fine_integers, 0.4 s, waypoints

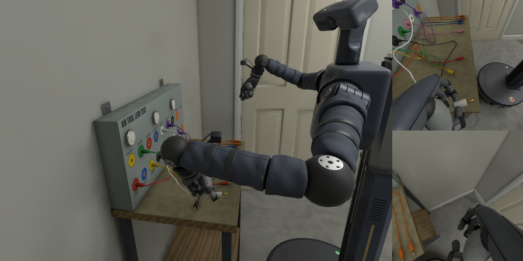R 466 -303 1050, -8 52 -85, 70 -58 -42, 11, tips 17 28 106, 17 66 108, 6 43 74, -10 40 66, -22 39 60. L 371 453 945, -51 -4 -86, -50 83 26, 1, tips 17 -35 106, 19 -57 107, 7 -45 62, -10 -42 56, -22 -42 51. Base. Camera 170 988 1369, 40 -85 -35, -91 -41 -5
46628,-30258,105000,-23976,-10131,-1794,1099,1748,2846,10646,1745,6554,10767,636,4337,7412,-959,4008,6644,-2156,3878,5961,37143,45277,94527,7819,-24929,-1641,145,1735,-3453,10580,1923,-5703,10748,666,-4493,6212,-1040,-4203,5635,-2185,-4154,5101,0,0,0

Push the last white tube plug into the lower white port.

46625,-30282,104991,-23975,-10130,-1793,1082,1742,2853,10653,1741,6517,10761,631,4333,7394,-961,4013,6641,-2140,3871,5961,37477,44664,95838,9095,-24324,-1667,0,1883,-4604,10055,2062,-4668,10187,668,-4503,6199,-1069,-4231,5603,-2150,-4152,5095,3,0,1
